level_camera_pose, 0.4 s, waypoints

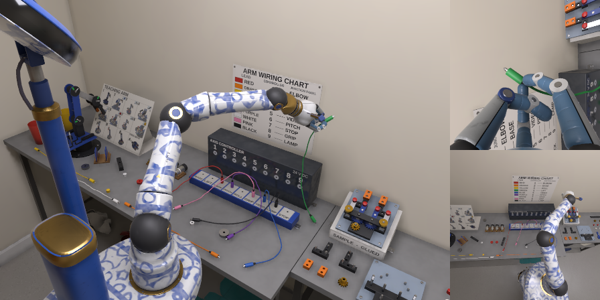R 361 596 1153, 77 51 37, -58 81 9, 14, tips 0 28 101, 8 0 143, -9 1 143. Base. Camera 1841, 0 53 85, 100 -1 0
R590649538577551537442581509014t500500500i500500500m500500500 B500500500

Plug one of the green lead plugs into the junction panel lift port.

R590646539576552540442582504000t500500499i488499493m512498494
